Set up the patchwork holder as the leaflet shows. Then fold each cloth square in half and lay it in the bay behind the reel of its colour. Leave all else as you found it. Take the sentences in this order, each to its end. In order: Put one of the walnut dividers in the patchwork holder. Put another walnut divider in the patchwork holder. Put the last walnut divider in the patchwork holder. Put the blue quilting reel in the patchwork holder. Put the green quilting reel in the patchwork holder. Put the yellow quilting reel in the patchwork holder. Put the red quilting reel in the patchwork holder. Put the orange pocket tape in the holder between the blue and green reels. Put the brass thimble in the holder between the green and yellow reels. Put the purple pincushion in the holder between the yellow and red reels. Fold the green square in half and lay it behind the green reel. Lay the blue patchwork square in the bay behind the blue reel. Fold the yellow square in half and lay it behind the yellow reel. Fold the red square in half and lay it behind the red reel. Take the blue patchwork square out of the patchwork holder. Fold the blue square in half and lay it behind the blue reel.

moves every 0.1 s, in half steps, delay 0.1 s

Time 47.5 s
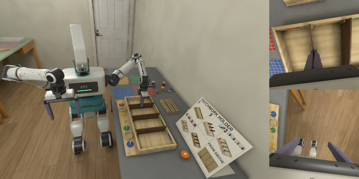C533 R410649396500600500404500472128e339595419 L527696489500600500522500402005e512611561

L500502500
L500500500502500499525
hold
L500500500500500500500
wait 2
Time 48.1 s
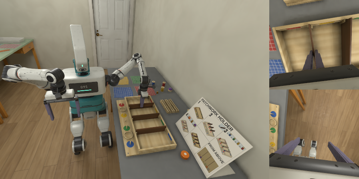C533 R410649396500600500404500472128e339595419 L527696489499600500522500402022e513611560

hold
hold
hold
hold
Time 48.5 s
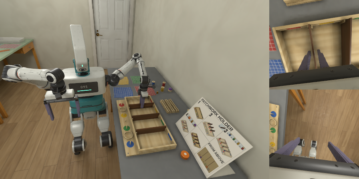C533 R410648396500600500404500472128e339595419 L527696489500600500522500402030e513611560

hold
hold
hold
hold
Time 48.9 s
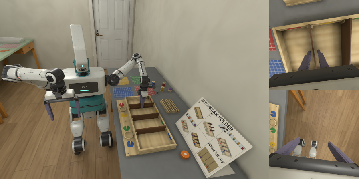C533 R410648396500600500404500472128e339595419 L527696489500600500522500402030e513611560

L500478500
L501456502
L505442506
L512440512500500500503
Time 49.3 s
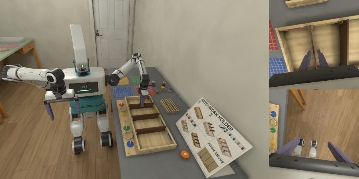C533 R410649396500600500404500472128e339595419 L527689489500600500522500402030e510610562

L529456526
L547474542500500500506e485518524
L559490554e487526525
L565498561500500500503
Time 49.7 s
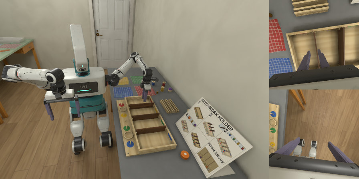C533 R410649396500600500404500472128e339595419 L535681496500600499522499402036e507613566

L567500562
L567500562502500499503
L567500562
L567500562502500499503
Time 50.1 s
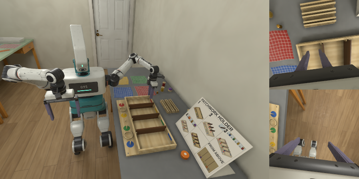C533 R410648396500600500404500472128e339595419 L548681508499600499522499402042e504614569

L567500562
L567500562502500499503
L567500562
L565500563501500497503
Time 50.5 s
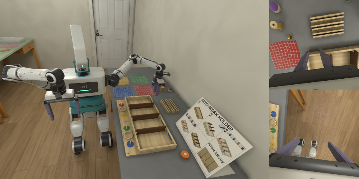C533 R410648396500600500404500472128e339595419 L563681521499600500522500402048e506616569

L555502565
L540502570
L518502580
L500502588502500499503
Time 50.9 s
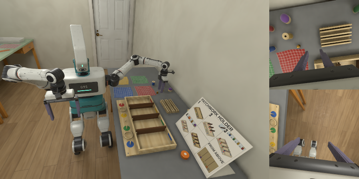C533 R410649396500600500404500472128e339595419 L575681536499600500522500402051e508618568

L489502588
L487502589
L487502589
L486502592500500500504
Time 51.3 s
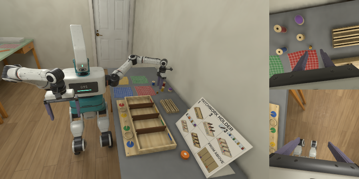C533 R410649396500600500404500472128e339595419 L574681555500600500522500402054e502620573

L486502592
L487502589
L487504589
L487504589502500499503
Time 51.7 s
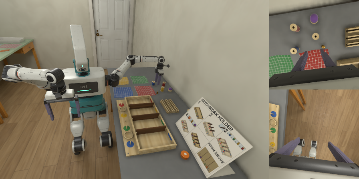C533 R410648396500600500404500472128e339595419 L572682575500600499521499402058e497622577

L487504589
L487508583
L489518564
L494528544
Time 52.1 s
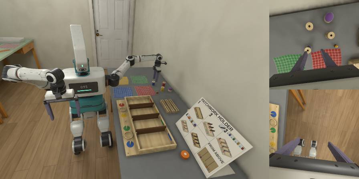C533 R410649396500600500404500472128e339595419 L569683595500600499521499402061e496625578

L499532522
L501530506
L500518500
hold
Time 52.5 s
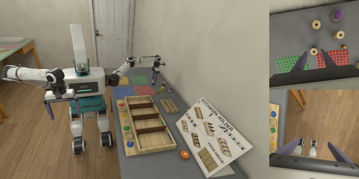C533 R410648396500600500404500472128e339595419 L568690601500600500521500402061e497629579

hold
L500508500
L500518500
L500526500
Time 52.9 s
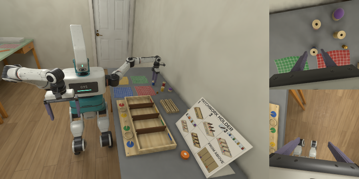C533 R410649396500600500404500472128e339595419 L568691601500600500521500402061e496630579

L498532501
L498534501
L500532500
L500524500
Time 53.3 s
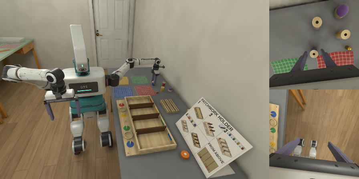C533 R410648396500600500404500472128e339595419 L568699601500600500521500402061e495634580

L500516500
hold
L500502500
hold
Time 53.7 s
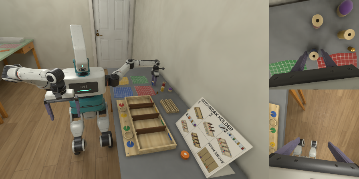C533 R410648396500600500404500472128e339595419 L568702601500600500522500402061e495635581

hold
L500500500500500500460
L500500500500500500460
L500500500500500500460
hold
L500500500500500500460
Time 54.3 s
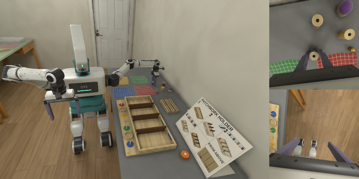C533 R410649396500600500404500472128e339595419 L568702601500600500521500402036e495635581

L500500500500500500490
L500500500500500500490
L500498500500500500490
hold
L500500500
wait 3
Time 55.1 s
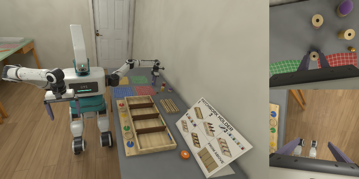C533 R410648396500600500404500472128e339595419 L568702601500600500522500402034e495635581

L500478500
L500454500e504470494
L500434500
L500426496
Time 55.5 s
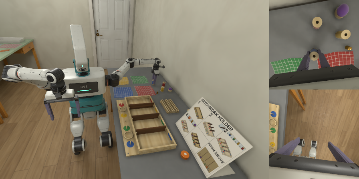C533 R410648396500600500404500472128e339595419 L568695601500600500521500402034e496632580

L502432484
L503444468
L506464445
L508484424
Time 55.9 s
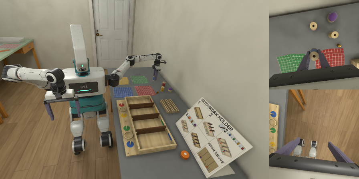C533 R410649396500600500404500472128e339595419 L568681596500600501522501402034e496624578

L509496413
L509498408
L509498408e507486492
L509498408e512482488
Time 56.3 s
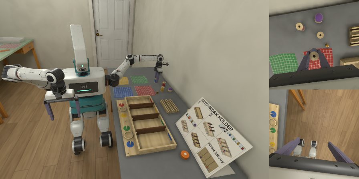C533 R410648396500600500404500472128e339595419 L570680574500600501522501402034e496621577

L510498410e518490487
L510498410e520494487
L510498410
L509496408
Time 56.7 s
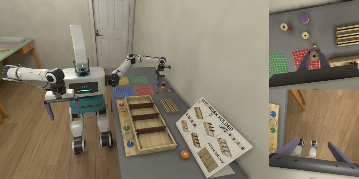C533 R410649396500600500404500472128e339595419 L572679557500600501522501402034e499619575

L509496408
L510498410
L510498410
L510498410
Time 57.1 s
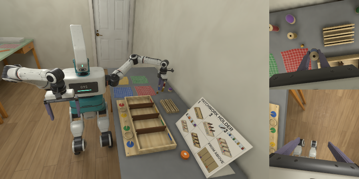C533 R410648396500600500404500472128e339595419 L574679536500600501522501402034e505617570

L508498411
L502498411
L489500413
L476500417
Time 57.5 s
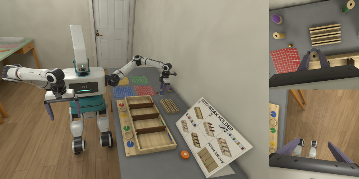C533 R410649396500600500404500472128e339595419 L574678517500600501522501402034e514617562

L464500420
L458500420
L456500421
L456500421
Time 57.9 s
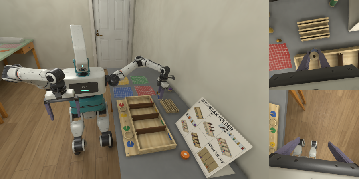C533 R410648396500600500404500472128e339595419 L566678499500600500522500402034e518616557

L456500421
L456500421
L456500421
L454500422
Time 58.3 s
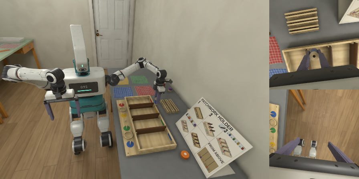C533 R410648396500600500404500472128e339595419 L556678481500600501522500402034e524617550

L454500422
L456500421
L462502429
L468500438e523510448
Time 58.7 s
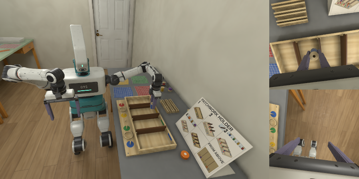C533 R410649396500600500404500472128e339595419 L546678464500600501522501402034e532623539

L467498440e505466452
L461498432e493436444
L459498422
L456498417
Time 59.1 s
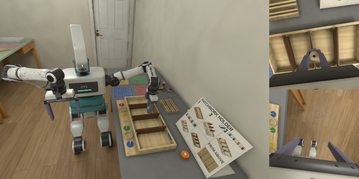C533 R410649396500600500404500472128e339595419 L538678451500600501522501402034e534617527

L454498417
L454498417
L454500417
L454500417
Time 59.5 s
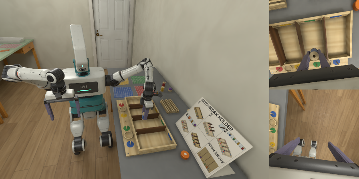C533 R410648396500600500404500472128e339595419 L528678433500600501522501402034e530604509

L455498419
L457498418e478494422
L457498418e487516422
L457500418e488526424
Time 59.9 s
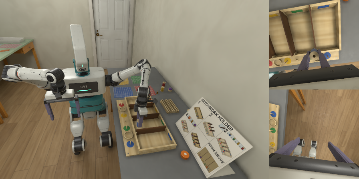C533 R410648396500600500404500472128e339594419 L517679415500600501522501402034e524600491

L456500421e484528426
L458506427e478522431
L466518439e476518441
L478532460
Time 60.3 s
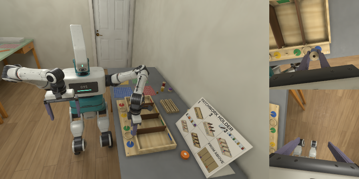C533 R410648396500600500404500472128e339595419 L508680399500600501522501402034e519605474

L488540477
L496540491
L499530498
L501516502
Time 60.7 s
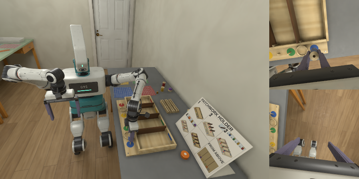C533 R410649396500600500404500472128e339595419 L505689394500600500521500402034e517609468

hold
hold
L499500498
L501502497
L499506498
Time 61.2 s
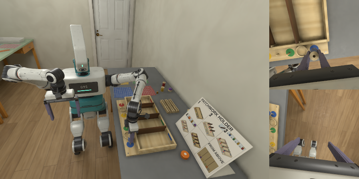C533 R410648396500600500404500472128e339595419 L505689394500600500522500402034e517609468

L500508500
L500510500
L500510500
L500510500
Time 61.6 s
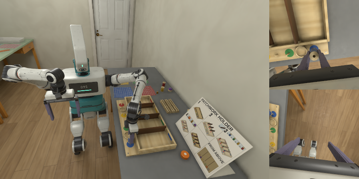C533 R410649396500600500404500472128e339595419 L505691394500600500522500402034e517610467

L500510500
hold
hold
hold
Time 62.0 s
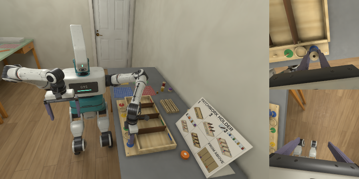C533 R410649396500600500404500472128e339595419 L505693394500600500522500402034e518611467

L501508502
L500514500
L500518500
L500516500
L500516500
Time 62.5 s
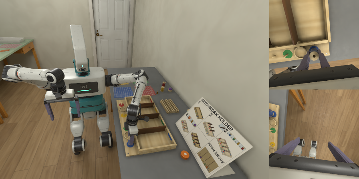C533 R410649396500600500404500472128e339595419 L505695394500600500522500402034e518612467

L500514500
L500512500
L500510500
hold
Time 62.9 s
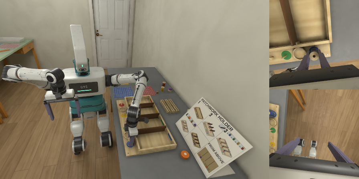C533 R410649396500600500404500472128e339595419 L505699394500600500521500402034e518613466

hold
hold
L500500500500500500522
hold
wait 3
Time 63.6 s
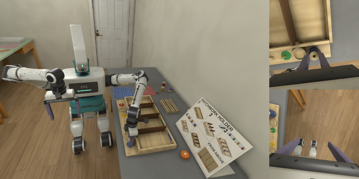C533 R410649396500600500404500472128e339595419 L505699394500600500522500402042e518613466

hold
hold
hold
L500478500
L500454500
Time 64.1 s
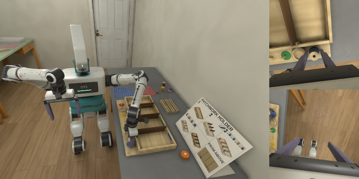C533 R410648396500600500404500472128e339595419 L505699394500600500522500402056e518613466

L501436502
L506430508
L521444523501502497500
L539462542502506495500
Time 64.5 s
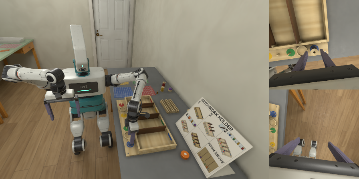C533 R410649396500600500404500472128e339595419 L506686395500600500521500402056e517608469

L552482558501506493500e534496557
L559492568501506493500
L561496572501508493500
L563498573502508490503
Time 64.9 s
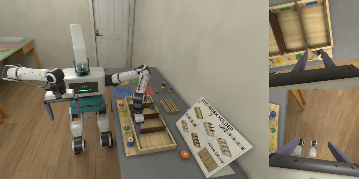C533 R410649396500600500404500472128e339594418 L518681409505600500516499401056e526607485

L563498573502508490500
L562498571501508493500
L562498571501508493500
L561496573503506492500
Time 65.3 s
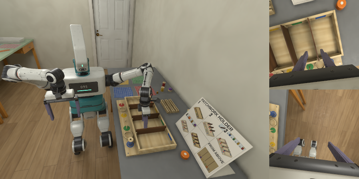C533 R410649396500600500404500472128e339595418 L532680424511599499510498401059e533611502

L561496572502506490500e522542569
L562498571502508490500
L563498573503508492500
L563496573503506492500
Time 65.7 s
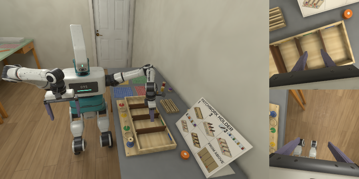C533 R410649396500600500404500472128e339595418 L544680438517599499505498400059e536619514

L563496573502506490500
L563496573502506490500
L563496573503508492500
L561496567503508492503
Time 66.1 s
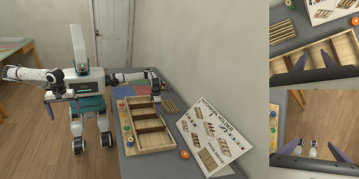C533 R410648396500600500404500472128e339595418 L560679455523597498498498400059e539642528

L548498553503504492500e496554520
L532498538504502494500e495512522
L528498533504502494500e494504525
L528498529500502496500e494508520
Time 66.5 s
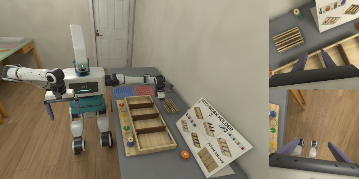C533 R410649396500600500404500472128e339595418 L569678466527596498494499400062e538650532

L528498529500502496500e494510516
L544498535502504495500
L566500539501506493500
L582504531499504494500
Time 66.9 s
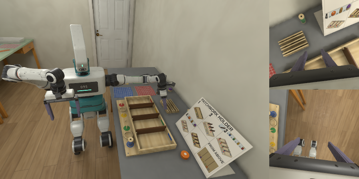C533 R410648396500600500404500472128e339594419 L576678472530595497492500400062e537653535

L590506521499504494500
L593506513501506493500
L594506510500506491500
L594506510499504492500
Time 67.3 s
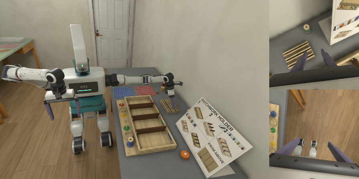C533 R410649396500600500404500472128e339594418 L595679477533594496488500401062e537653535

L594506510499504492500
L594508508499504492500
L591512507499504492500
L577520505499504494500
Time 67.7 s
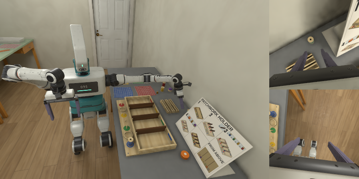C533 R410649396500600500404500472128e339594418 L618682480537593494484500401062e539644528

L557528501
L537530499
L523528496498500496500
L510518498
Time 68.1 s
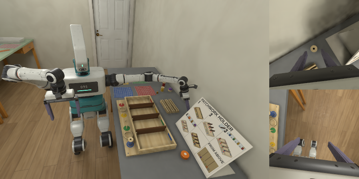C533 R410649396500600500404500472128e339594418 L629687480539592493483500402062e540640524

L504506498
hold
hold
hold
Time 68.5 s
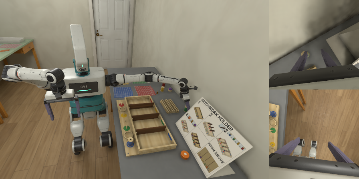C533 R410648396500600500404500472128e339594418 L630689480540591493482500402062e540640524

L499498507
L497496519
L497496528
L499496531
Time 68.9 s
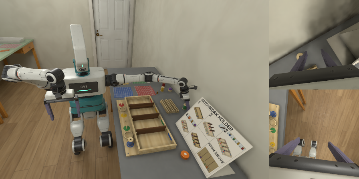C533 R410649396500600500404500472128e339594418 L630689482540591493482500402062e540641525

L498500534
L496504535
L497506532
L497508528
